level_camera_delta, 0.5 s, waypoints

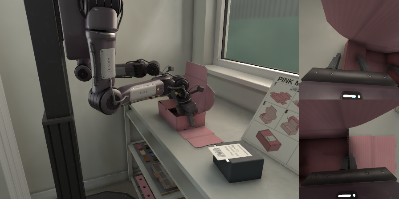R 183 447 944, 30 95 11, 36 -1 -93, 3. L 123 398 1158, 53 85 5, 37 -18 -91, 54. Base. Camera 477, -1 32 95, 100 3 0

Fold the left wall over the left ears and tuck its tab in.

R499503501500499500497 L494534507518500508500 B500500500
